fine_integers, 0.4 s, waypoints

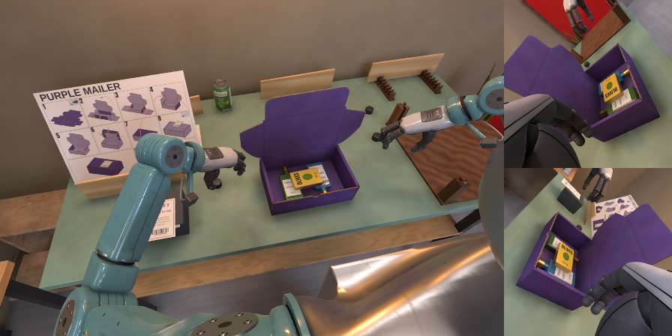R 455 -247 967, 13 0 -99, 39 92 5, 59, tips 15 9 125, 21 83 125, 4 84 125. L 454 227 967, 13 0 -99, -40 92 -5, 62, tips 15 -8 124, 21 -85 125, 4 -85 125. Base. Camera 71 215 1517, 58 -9 -81, -19 -98 -4
45467,-24745,96688,6097,29497,407,5896,1523,946,12460,2116,8304,12547,441,8379,12501,45351,22699,96706,-6180,29455,-378,6151,1505,-849,12444,2133,-8514,12541,429,-8485,12533,0,0,0

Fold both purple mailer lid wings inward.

48089,-22976,98498,1938,29353,1568,4726,1526,1907,12463,2103,7488,12548,370,7959,12504,47977,20878,98557,-2034,29367,-1541,5543,1502,-1217,12450,2133,-8214,12537,429,-8374,12535,1,-20,1
